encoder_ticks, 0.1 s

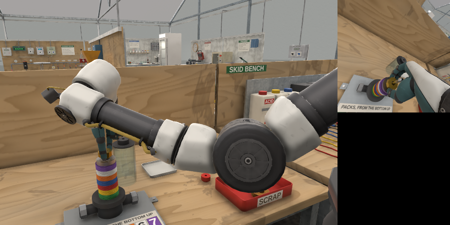R joints 43 -12 64 -42 -89 59, 617 -210 167, 1 0 -100, 53 -85 0, 27, tips 15 26 124, 24 68 125, 6 68 125, -10 41 57, -22 41 52. Torso joints 413. Base. Camera 227 232 413, 41 -88 -24, -91 -42 -1
2542,1907,2775,1569,1039,2719,27,15,26,124,24,68,125,6,68,125,-10,41,57,-22,41,52,413,0,0,2048

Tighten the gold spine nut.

2638,1903,2585,1531,943,3012,12,17,42,120,23,60,123,6,59,122,-10,41,57,-22,41,51,413,0,0,2048
